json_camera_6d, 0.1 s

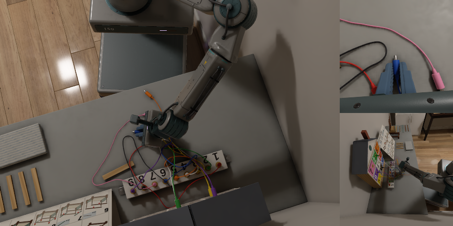R -99 63 1309, -49 14 86, 10 -97 21, 10. Camera 1309, -1 -21 -98
{"arm": {"position": [-0.099, 0.063, 1.309], "rotation": [-0.867, -0.189, -0.461, 0.099, -0.972, 0.213], "gripper": 0.010}}

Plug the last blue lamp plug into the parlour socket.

{"arm": {"position": [-0.100, 0.062, 1.305], "rotation": [-0.867, -0.189, -0.461, 0.098, -0.972, 0.214], "gripper": 0.000}}
